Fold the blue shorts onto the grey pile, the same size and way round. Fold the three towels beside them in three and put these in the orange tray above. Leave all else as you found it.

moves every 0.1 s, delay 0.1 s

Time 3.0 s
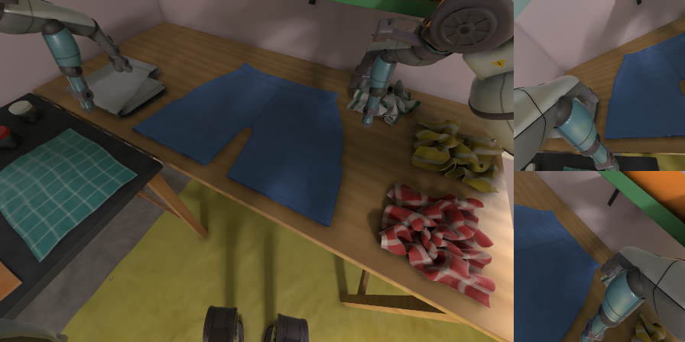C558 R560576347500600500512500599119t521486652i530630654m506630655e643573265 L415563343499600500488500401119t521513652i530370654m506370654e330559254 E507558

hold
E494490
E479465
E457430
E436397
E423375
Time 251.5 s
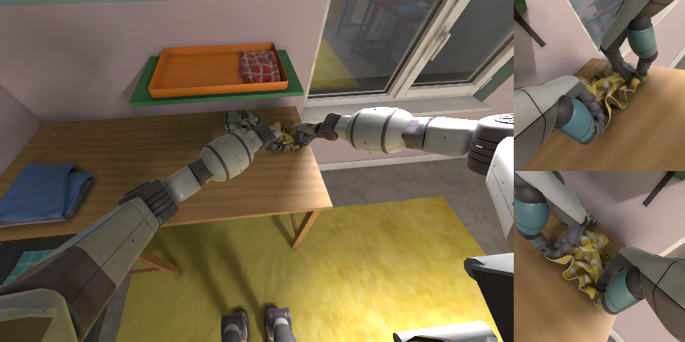C554 R553683420499600505460495591000t521553651i528570654m506567653e625573316 L516684414503600508472509404000t522444649i530431652m506431652e423621305 E494554

Lt500505502i500499501
L499506500t500506502i500499501
Lt500507502i500498501m500498501
Lt500507503
Lt500507503
Lt499509503i500498501
Li500497501m500497501
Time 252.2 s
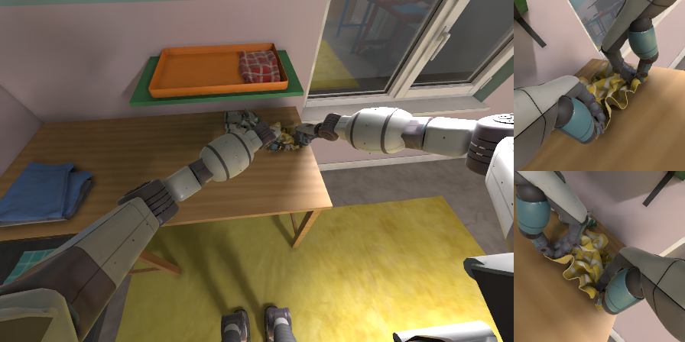C554 R553684420499600505460495591000t521553651i528570654m506567653e625573316 L517684414503600509472509404000t522446650i530429654m506428653e424621306 E494554

Lt500500501i500503499m500501500
L499506499t501490497i500509497m500504499
Lt502482492i500515494m500507497
L499505500t503481491i500515494m500508497
Li499515494
L500505500
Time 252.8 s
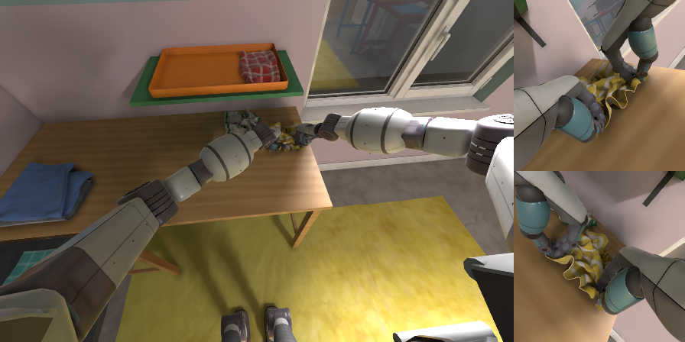C554 R553684420499600505460495591000t521553651i528570654m506567653e625573316 L516684414503600508472509404000t522443649i530431653m506432652e423621305 E494554

Lt503482492i499515494m501505498
hold
hold
hold
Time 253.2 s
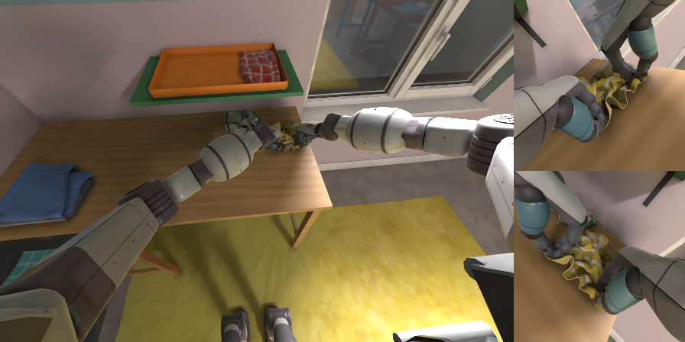C554 R553684420499600505460495591000t521553651i528570654m506567653e625573316 L516684414503600509472509404000t522443650i530432653m506433652e424621305 E494554

L500500500
L500500500498500501500t502489495i499511496m500503499
L500498501t500503501i499502500m500498501
L501495501498500501500t499512503i499497501m500495502
L501494500498500501500t499516503i500494501m500492502
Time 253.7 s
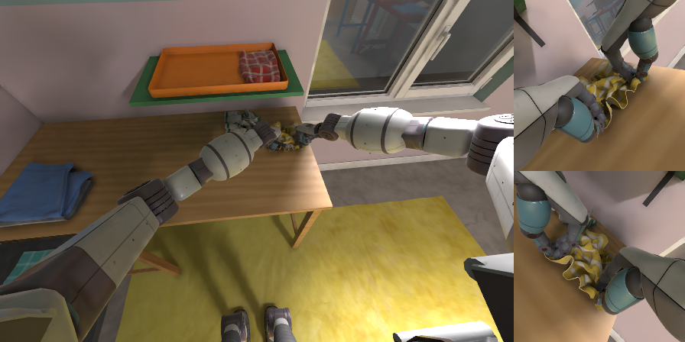C554 R553684420499600505460495591000t521553651i528570654m506567653e625573316 L516684414503600507472508404000t522443650i530431653m506433652e424620306 E494554

L501494500498500501500t500510502i500497501m500496501
L500494500t500507501i500496500m500496500
L500494500499500501500t500502500i500498500m500498500
L500494501t500505500i500495500m500495500
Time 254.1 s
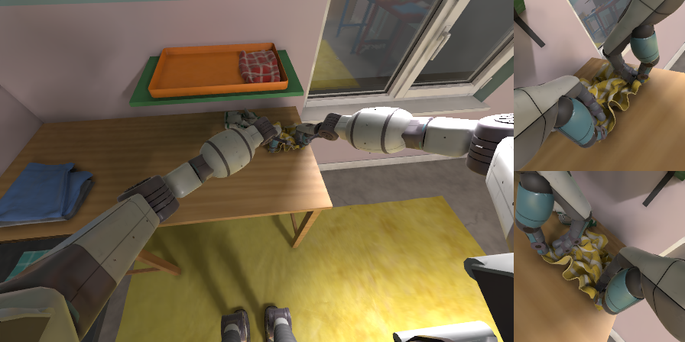C554 R553683420499600505460495591000t521553651i528570654m506567653e625573316 L516681414501600505472505404011t521458653i530427655m506426654e424619307 E494554

L500494501499500500500t500502500i500498500m500499500
L500494501t500504500i500496500m500496500
L500494501t500506500i500493500m500494500
Lt500509500i500490500m500491500
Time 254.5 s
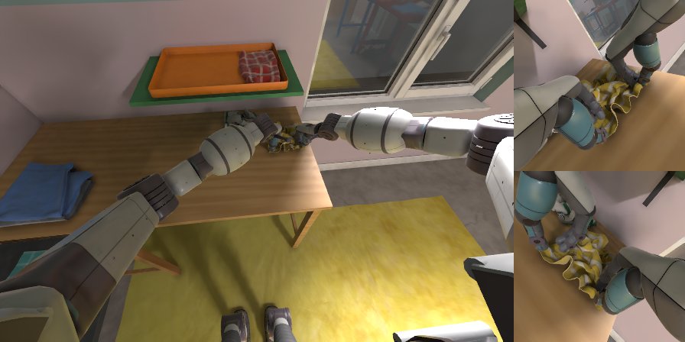C554 R553684420499600505460495591000t521553651i528570654m506567653e625573316 L516678414501600504472504404019t521462653i530422654m506422654e424617308 E494554

Lt501509500i500491500m500491500
hold
hold
hold
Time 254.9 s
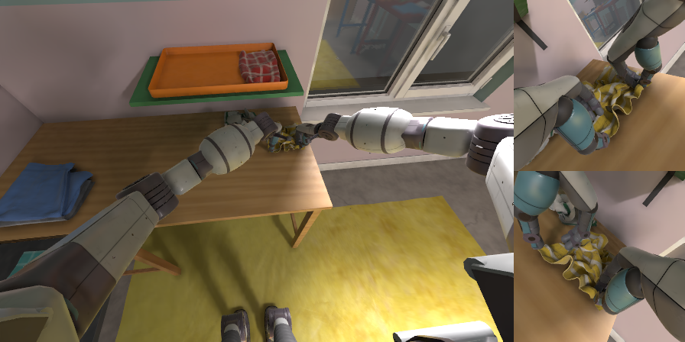C554 R553684420499600505460495591000t521553651i528570654m506567653e625573316 L516677414501600504472504404039t521471653i530412654m506412654e424617308 E494554

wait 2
L499503501500498500500t500498500i500501500m500501500
L498505502500497500500t500497500
L498507502500496500500t501488498i500507499m500504499
L498507502500496500500t500499500i500502500m500502500
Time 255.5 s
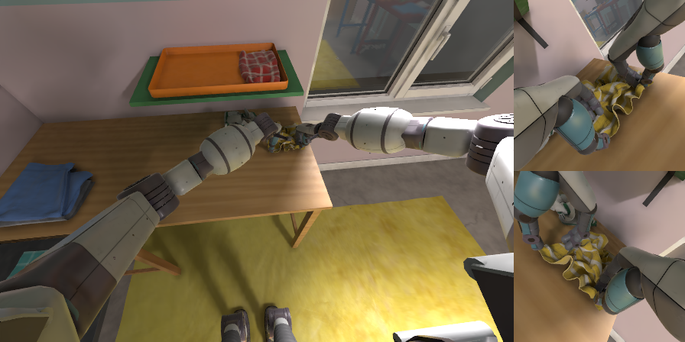C554 R553684420499600505460495591000t521553651i528570654m506567653e625573316 L516678415501600504474504404039t522471653i530412654m506411654e424618308 E494554

L498507502500495500500t499498501i500504501m500504501
L497506503500496500500i500502501m500504501
L498504502t500499500i500502500m500501500
L499502500500499501500t501489498i500508498m500504499
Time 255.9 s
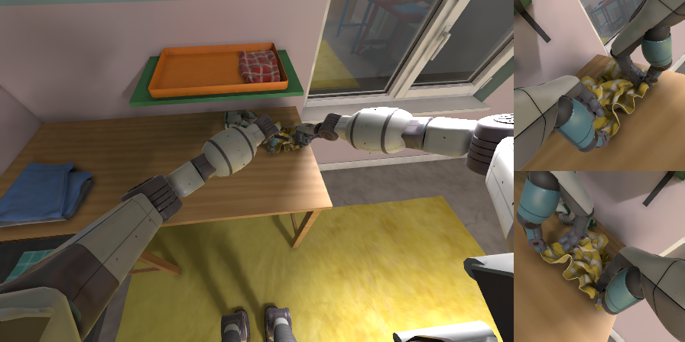C554 R553684420499600505460495591000t521553651i528570654m506567653e625573316 L515680415501600504479504402032t522467653i530416655m506415655e426619307 E494554

L500501499t500499500i500501500m500501500
Lt500502500
Lt499505501
L500503500
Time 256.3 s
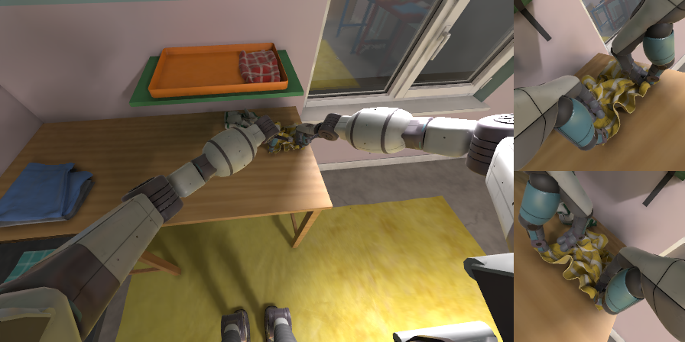C554 R553684420499600505460495591000t521553651i528570654m506567653e625573316 L515681416500600504481504402025t522464653i530419655m506418654e427619307 E494554

L500507501i500499500
L500511501
L500512500
L500512500
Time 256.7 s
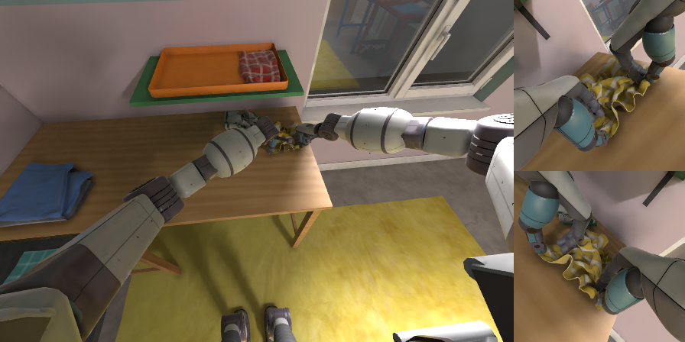C554 R553684420499600505460495591000t521553651i528570654m506567653e625573316 L515683416500600504481504402028t521466653i530418655m506418655e428619307 E494554

L499510499
L499508500500500500500t501500500
L499507501
L499506501t502502501
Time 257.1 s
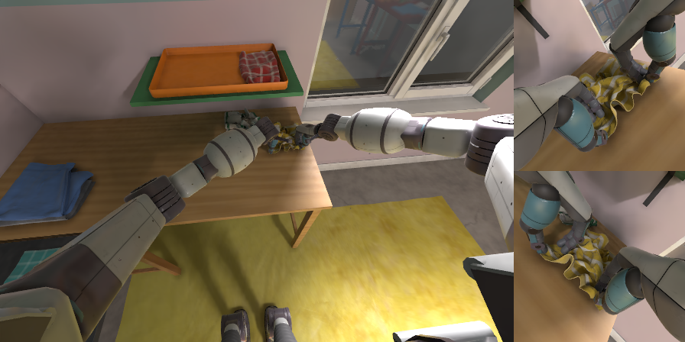C554 R553684420499600505460495591000t521553651i528570654m506567653e625574317 L515683416500600503480503402027t520465653i530418655m506418655e428619308 E494554

L499505500
L499504500
hold
L500504501t502502501
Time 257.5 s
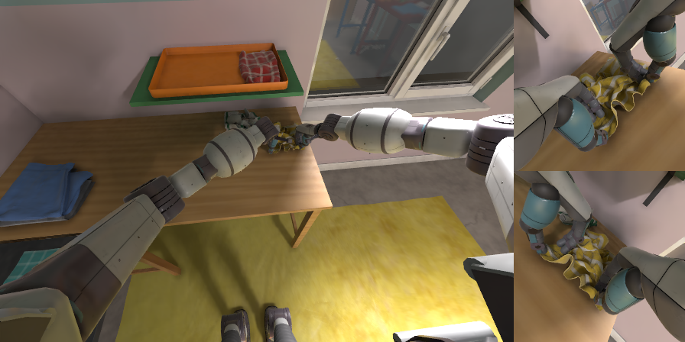C554 R553684420499600505460495591000t521553651i528570654m506567653e625573316 L515683416500600503480503402027t521465653i530418655m506418655e428620308 E494554

Lt502503501
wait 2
L500505500500500500500t501502500
L500505500498500500500
L501505501497500501500
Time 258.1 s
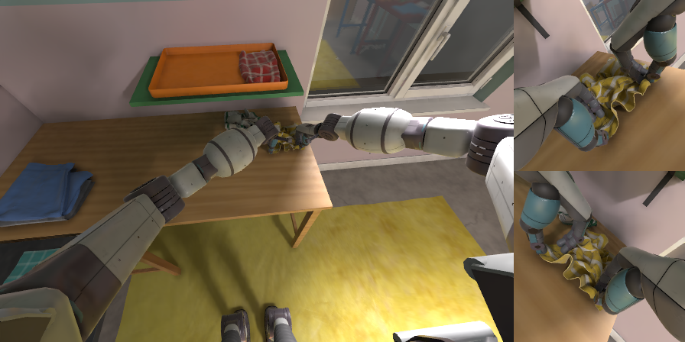C554 R553684420499600505460495591000t521553651i528570654m506567653e625573316 L515683416500600503480503402028t522466653i530418655m506418655e428619307 E494554

L501505501496500501500
hold
hold
L500505499499500500500
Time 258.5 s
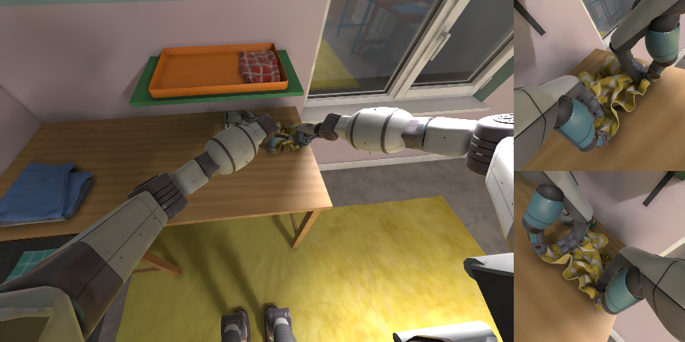C554 R553684420499600505460495591000t521553651i528570654m506567653e625573316 L515683416499600499480499402029t522467653i530418655m506418654e430618309 E494554

hold
hold
Lt499500500
hold
Lt499499500i500499500
Lm500499501
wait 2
L500505499500500500500m500498501
L500506499501500500500
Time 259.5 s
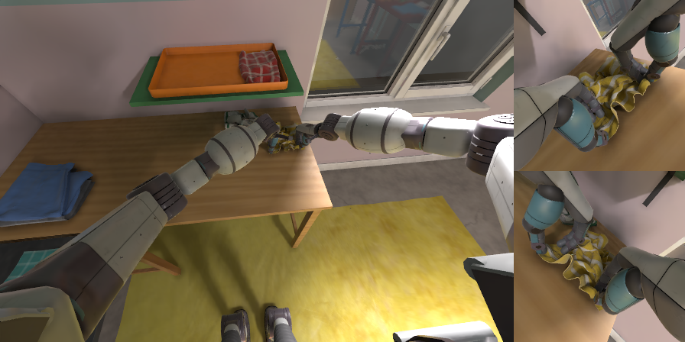C554 R553684420499600505460495591000t521553651i528570654m506567653e625573316 L515683417499600499481499402028t521467653i530418654m506418654e430618309 E494554

L499506499501500499500
Lt500499500
L499505500500500500500
hold
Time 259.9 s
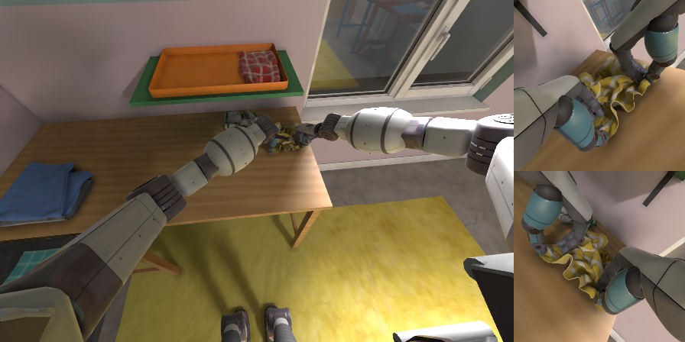C554 R553684420499600505460495591000t521553651i528570654m506567653e625573316 L515683416500600501481501402028t521466653i530417654m506417655e429619308 E494554

L499506500
Lt501500500
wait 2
Lt500498500i500503500m500502500
Lt501491498i500505499m500503499
Lt502482495i500511497m500506498
